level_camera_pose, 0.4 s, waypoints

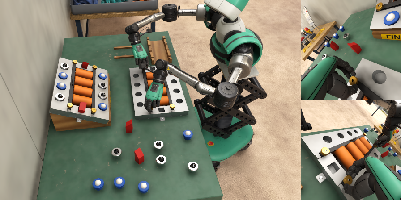R -45 1004 1322, 0 100 0, 45 0 -89, 21, tips 15 29 124, 24 66 125, 6 65 125, -10 40 65, -21 39 59. L -2 1002 984, -2 100 0, 39 1 92, 20, tips 14 -28 125, 24 -63 126, 6 -64 126, -10 -40 66, -21 -39 59. Base. Camera 1061, 0 70 72, 100 0 0
R489751580500600500545500411021t500500500i500500500m500500500r500500500l500500500 L500751496498600500539501592020t500500500i500500500m500500500r500500500l500500500 B500500500

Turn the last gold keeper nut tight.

R489751581499600501504501400005t500509498i499496499m500496498r500501498l500500498 L500751496499600500573501568004t502488497i499504499m500505497r500500497l500500497
